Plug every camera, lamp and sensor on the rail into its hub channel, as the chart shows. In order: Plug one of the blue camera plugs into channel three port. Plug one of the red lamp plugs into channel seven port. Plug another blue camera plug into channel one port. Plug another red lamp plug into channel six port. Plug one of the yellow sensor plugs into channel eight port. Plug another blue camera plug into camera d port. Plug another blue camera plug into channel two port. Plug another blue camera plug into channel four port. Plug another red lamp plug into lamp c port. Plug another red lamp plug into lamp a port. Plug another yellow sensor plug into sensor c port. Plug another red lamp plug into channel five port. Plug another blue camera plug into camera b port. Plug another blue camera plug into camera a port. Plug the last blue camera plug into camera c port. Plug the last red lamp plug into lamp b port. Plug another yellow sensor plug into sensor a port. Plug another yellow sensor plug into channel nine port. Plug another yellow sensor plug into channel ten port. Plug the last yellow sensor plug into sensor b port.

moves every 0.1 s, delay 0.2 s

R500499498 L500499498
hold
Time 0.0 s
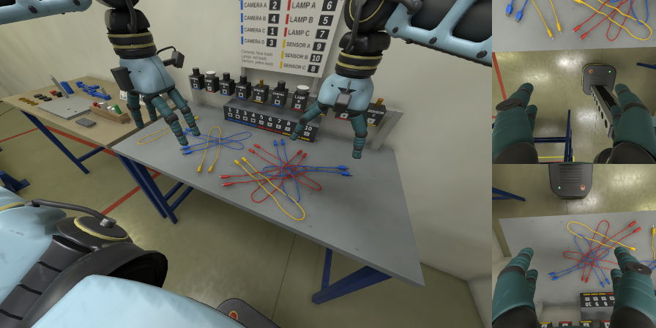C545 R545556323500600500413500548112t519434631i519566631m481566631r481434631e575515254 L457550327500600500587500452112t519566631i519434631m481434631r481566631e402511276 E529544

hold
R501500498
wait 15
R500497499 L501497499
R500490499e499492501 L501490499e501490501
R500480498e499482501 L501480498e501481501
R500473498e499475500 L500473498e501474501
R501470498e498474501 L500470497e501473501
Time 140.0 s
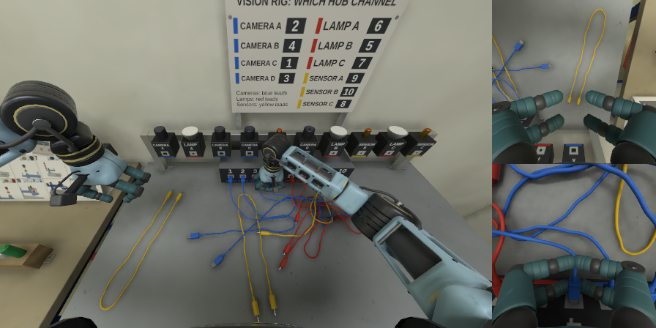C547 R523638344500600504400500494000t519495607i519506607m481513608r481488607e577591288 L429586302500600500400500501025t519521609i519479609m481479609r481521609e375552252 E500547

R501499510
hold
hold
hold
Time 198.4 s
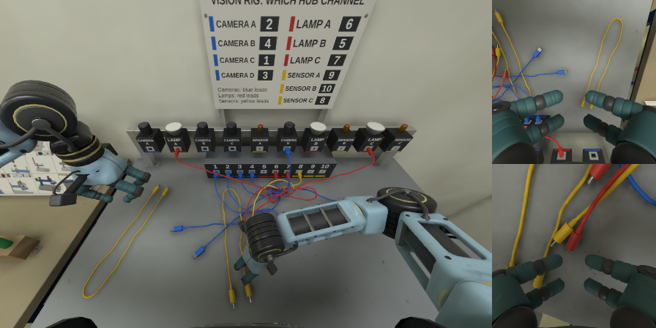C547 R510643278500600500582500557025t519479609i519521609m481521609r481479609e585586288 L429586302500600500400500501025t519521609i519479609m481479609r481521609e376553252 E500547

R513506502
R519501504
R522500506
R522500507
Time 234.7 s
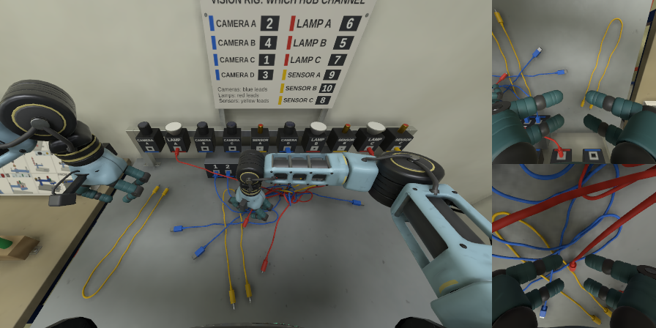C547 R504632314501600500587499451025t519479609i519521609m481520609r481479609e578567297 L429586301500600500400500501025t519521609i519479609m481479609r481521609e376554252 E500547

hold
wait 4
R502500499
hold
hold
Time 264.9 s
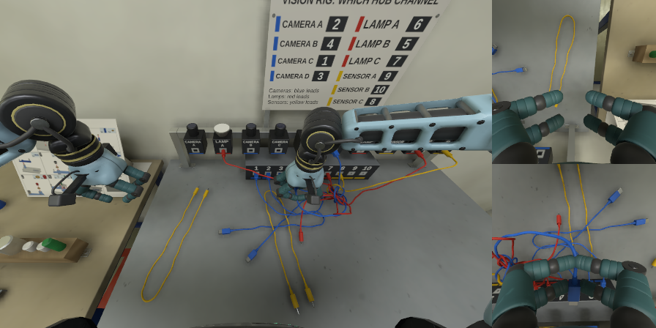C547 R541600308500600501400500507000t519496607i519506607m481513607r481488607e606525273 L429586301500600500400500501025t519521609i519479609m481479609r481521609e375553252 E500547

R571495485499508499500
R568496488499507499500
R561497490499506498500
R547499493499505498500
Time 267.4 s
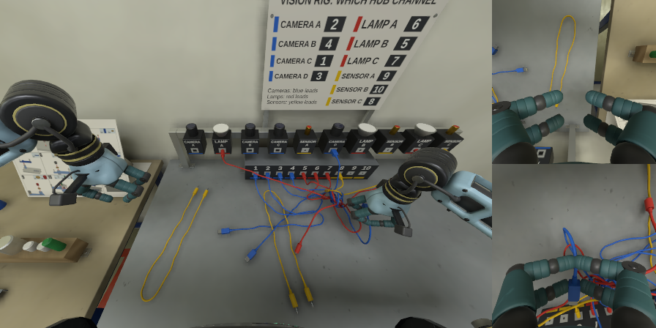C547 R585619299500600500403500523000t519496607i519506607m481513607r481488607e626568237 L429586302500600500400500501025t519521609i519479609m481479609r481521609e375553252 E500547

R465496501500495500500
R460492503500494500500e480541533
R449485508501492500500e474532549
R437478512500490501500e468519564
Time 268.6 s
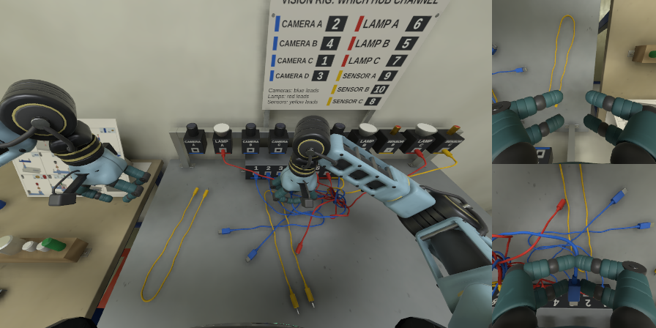C547 R528605314502600500400502501000t519495608i519507607m481513607r481488607e590579288 L429586302500600500400500501025t519521609i519479609m481479609r481521609e375553252 E500547

R489497506e494491506
R497499501500500502500
hold
hold
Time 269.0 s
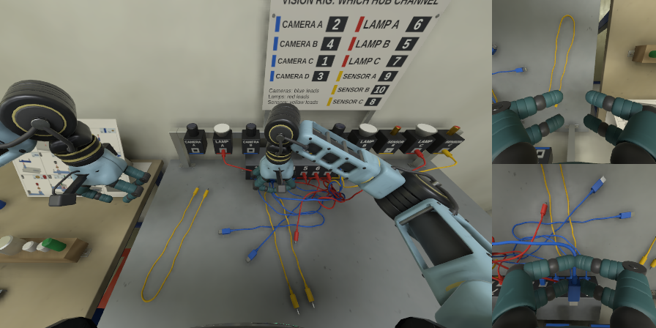C547 R520603318502600500400502501000t519495608i519507607m481513607r481488607e586575292 L429586301500600500400500501025t519521609i519479609m481479609r481521609e376553252 E500547

hold
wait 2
R501499499
hold
hold
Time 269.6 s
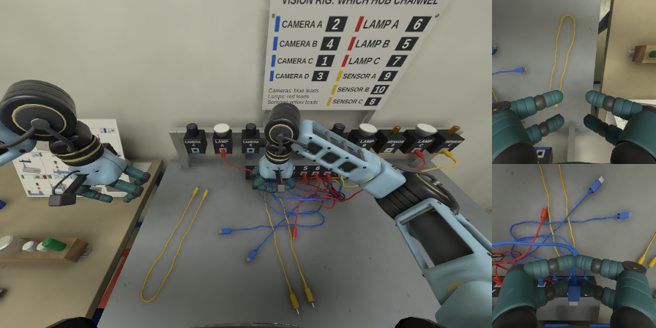C547 R520603318500600500400500500000t519495608i519507607m481513607r481488607e586575292 L429586301500600500400500501025t519521609i519479609m481479609r481521609e375553252 E500547

R496501504e498494503
R490502510e493487507
R482504518e487480511
R478504522e483477512
R480503520t500511490e484480510
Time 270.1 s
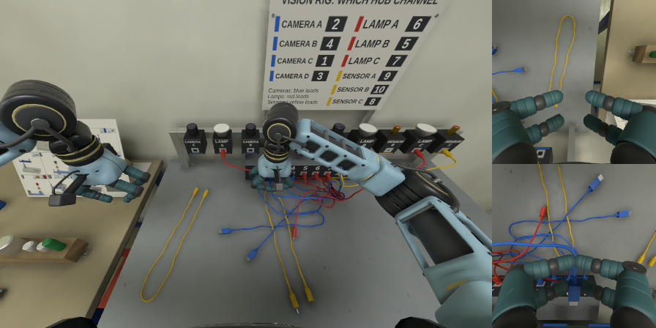C547 R517604321501600500400501500000t519495608i519507607m481513607r481488607e583572294 L429586302500600500400500501025t519521609i519479609m481479609r481521609e375553252 E500547

R485502514e487485507
hold
R497500502
hold
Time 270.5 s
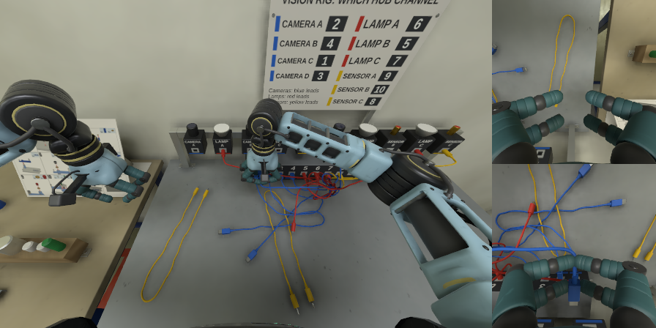C547 R511605327501600499400501500000t519495608i519507607m481513607r481488607e579566297 L429586301500600500400500501025t519521609i519479609m481479609r481521609e376553251 E500547

hold
hold
R499500503501499500500
R497501507
R494502512500498500500
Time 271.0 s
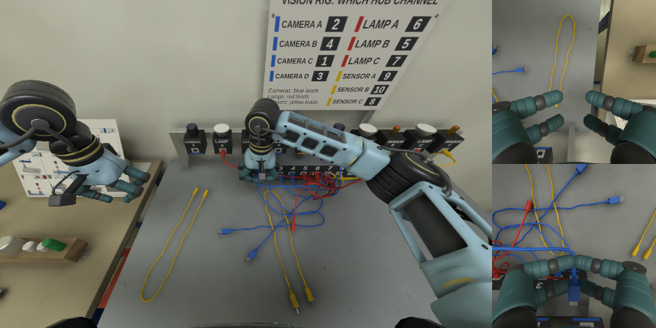C547 R510605328500600500400500500000t519495608i519507607m481513607r481488607e578566297 L429586301500600500400500501025t519521609i519479609m481479609r481521609e375553251 E500547

R492503516500497500500
R490504518500496500500
R491504517501496500500
R493502512
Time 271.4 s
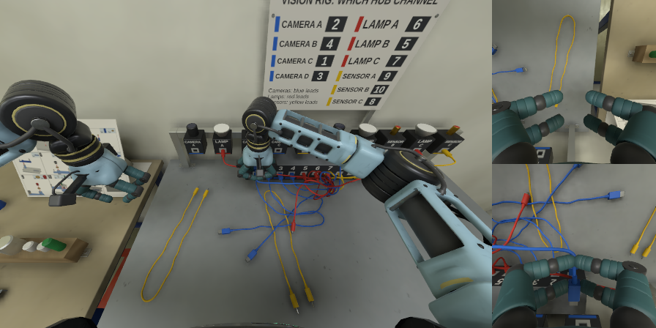C547 R508606333501600500400501497000t519495608i519507607m481513607r481488607e574565298 L429586301500600500400500501025t519521609i519479609m481479609r481521609e375553252 E500547

R496501507501498501500
R498500503
R499500501
hold
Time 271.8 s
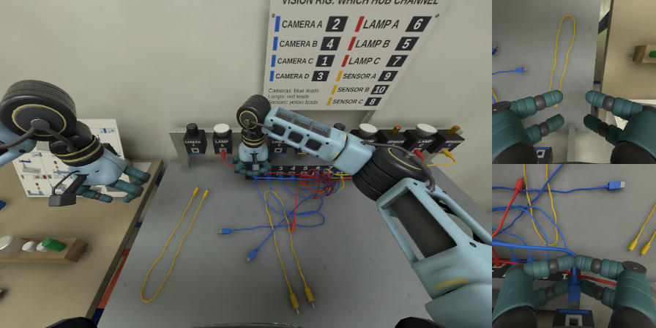C547 R506607337500600500400500493000t519495608i519507607m481513607r481488607e571565299 L429586301500600500400500501025t519521609i519479609m481479609r481521609e375553251 E500547

hold
hold
R500496506500500501500
R500492512500500502500
R500493514
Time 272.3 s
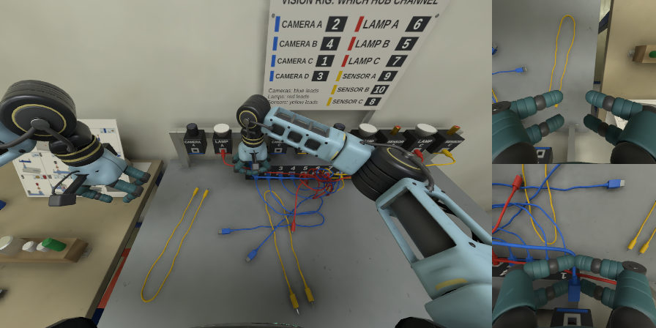C547 R505607338500600500400500493000t519495608i519507607m481513607r481488607e570564299 L429586301500600500400500501025t519521609i519479609m481479609r481521609e375553251 E500547

R500496512500501502500
R500498509
R500499508
R500499507
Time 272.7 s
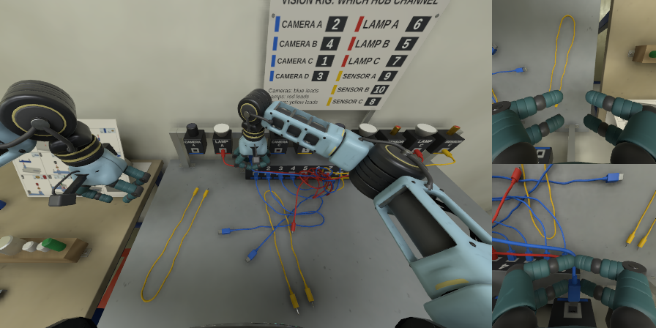C547 R505606343498600500400498493000t519495608i519507607m481513607r481488607e568563299 L429586301500600500400500501025t519521609i519479609m481479609r481521609e375553251 E500547

R500500507
hold
R501499502
hold
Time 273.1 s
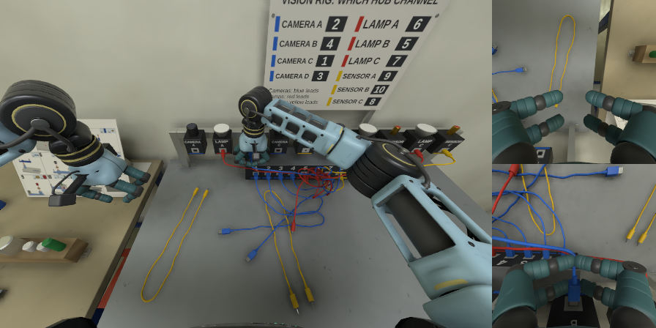C547 R505606346497600500400497493000t519495608i519507607m481513607r481488607e567563300 L429586301500600500400500501025t519521609i519479609m481479609r481521609e375553252 E500547

hold
hold
R501500503
R501499506
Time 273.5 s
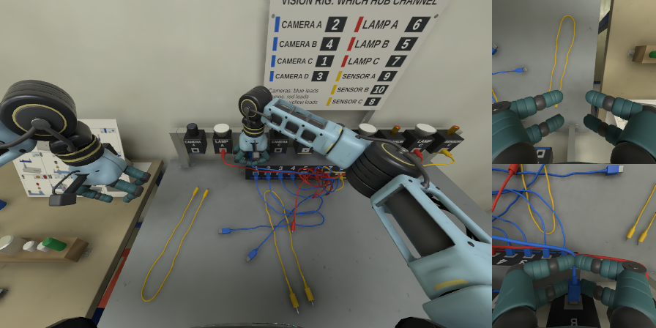C547 R505605346497600500400497493000t519495608i519507607m481513608r481488607e567563300 L429586302500600500400500501025t519521609i519479609m481479609r481521609e375553252 E500547

R501499509
R501499510
R501500510
hold
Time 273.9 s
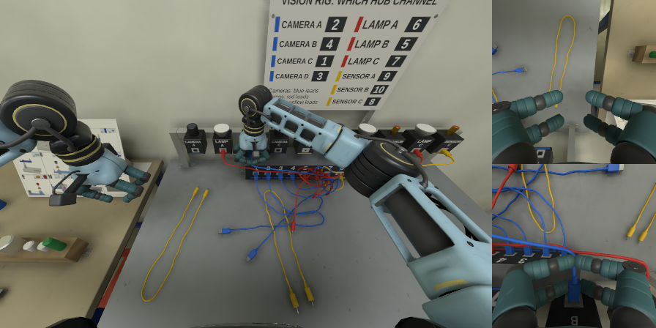C547 R505605348497600500400497493000t519495608i519507607m481513608r481488607e565562301 L429586302500600500400500501025t519521609i519479609m481479609r481521609e375553252 E500547

hold
hold
hold
hold
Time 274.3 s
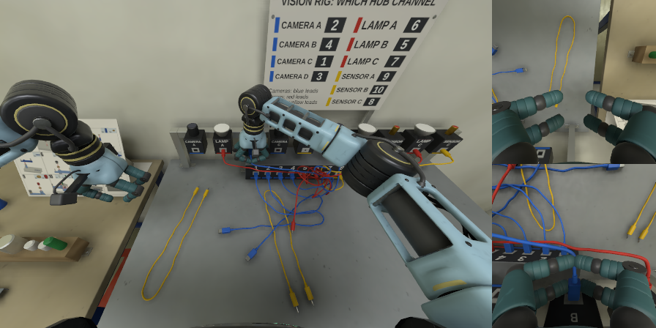C547 R505606350497600501400497493000t519495608i519507607m481513608r481487607e565562301 L429586302500600500400500501025t519521609i519479609m481479609r481521609e376553253 E500547

hold
hold
R501500502499500499500t500510491i500486487m500484487r500516487
R501498498t500501496i500495494m500491493r500508494 L502501501500501500500
R502489492t500490500i500508500m500502499r500497500 L507503500500508500500
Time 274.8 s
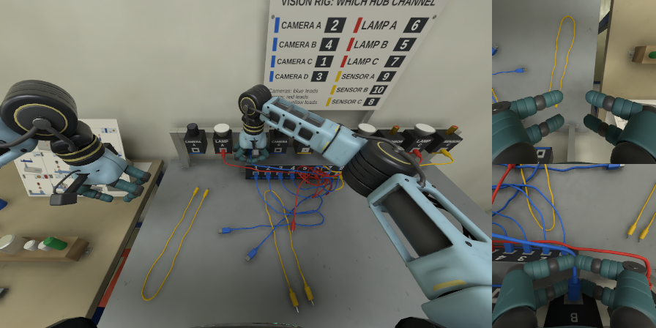C547 R505606350497600501400497493000t519495608i519507607m481513608r481487607e565562301 L429586302500600500400500501025t519521609i519479609m481479609r481521609e375553253 E500547

R505479483t500487501i500514502m500507501r500492501 L513506498500518500500
R519470471500501500500t500485502i500515503m500508501r500492501 L522510495500530500500
R536469459t500489501i500509502e548486492 L530513492500539500500
R552476457500502500500t500496501m500503501r500498501e562479485 L535515491500545500500
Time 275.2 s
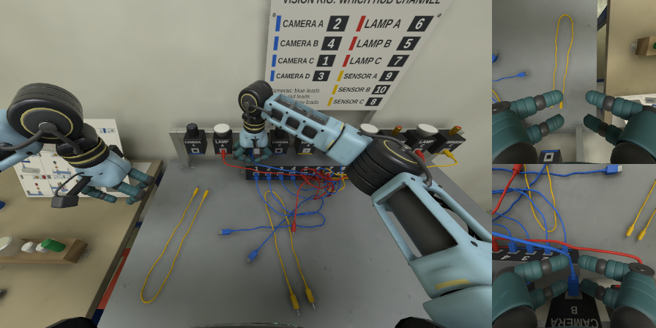C547 R507600343498600500400498494019t519482609i519517608m481518608r481481608e570560299 L433588301500600500402500520025t519521609i519479609m481479609r481521609e377554253 E500547

R562485459499502499500t500501500e566482478 L536516493500547500500
R565490461498502499500 L536517495500548499500
R565491461498502499500e559490465 L535517495500548499500
R565491461498502499500e556490459 L534517494500547499500
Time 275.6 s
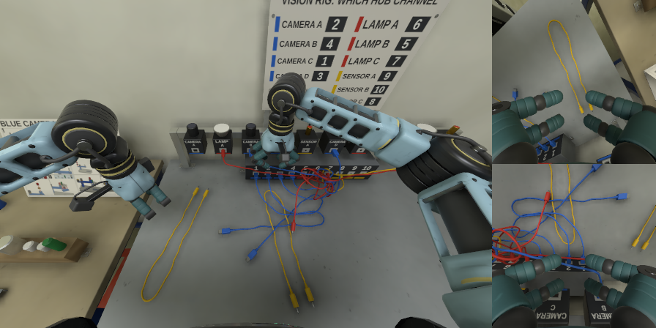C547 R526593330498600502400498496026t519479609i519521609m481521609r481479609e592555292 L445594299500600499428500570025t519521609i519479609m481479609r481521609e380556263 E500547

R565491460498502498500e553491453 L534517493501547499500
R565491460498502499500 L535517493501547499500
R565491460498502499500 L535516494500547499500
R561492463498502499500 L534516494500547500500
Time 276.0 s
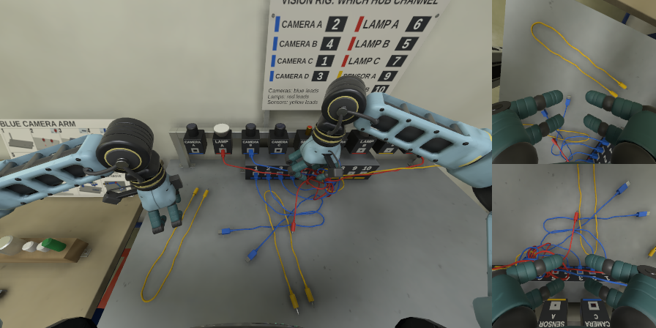C547 R549590316499600502400499498025t519479609i519521609m481521609r481479609e613552275 L457600297500600500480500598025t519521609i519479609m481479609r481521609e386560273 E500547

R555493466498502498500 L534516494500547500500
R542494474 L533516494501548499500
R528496482 L533515494500548499500
R515498490 L533514494500547499500
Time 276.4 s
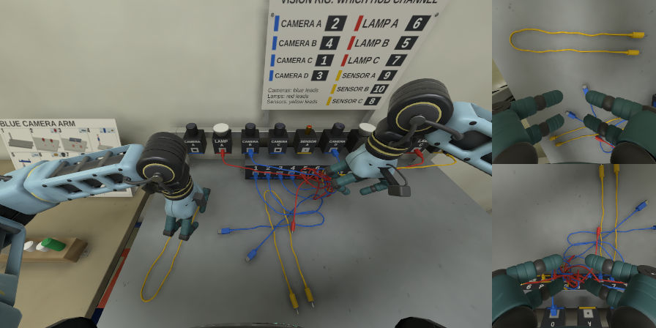C547 R568587304500600502400500500025t519479609i519521609m481521609r481479609e624552255 L469606296499600499538501593025t519521609i519479609m481479609r481521609e395564283 E500547

L533513494500547499500
L533512494501547499500
L533512494501548498500
L534512494500547498500
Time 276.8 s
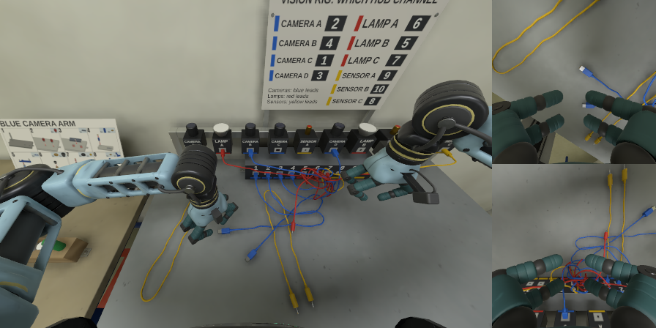C547 R572587302500600500400500500025t519479609i519521609m481521609r481479609e625552251 L481611294499600499583501555025t519521609i519479609m481479609r481521609e406567291 E500547

L534513494500547499500
L533515494500547499500
L533517494500548499500
R499499499 L533520494500548499500
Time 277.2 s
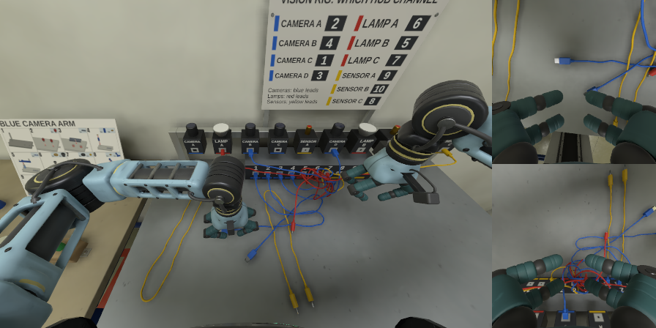C547 R572587302501600500400501500025t519479609i519521609m481521609r481479609e625552251 L494616292499600499600501499025t519521609i519479609m481479609r481521609e418569296 E500547

L532523494500547498500
L531526494501544498500
L527527495501539498500
L518525496501527499500
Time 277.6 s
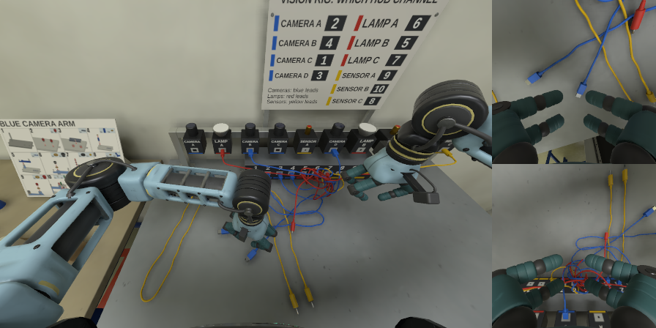C547 R572587302501600500400501500025t519479609i519521609m481521609r481479609e625552251 L506624290499600499583500444025t519521609i519479609m481479609r481521609e430571298 E500547

L509520498500515499500
L503513499500506499500
L500507499
hold
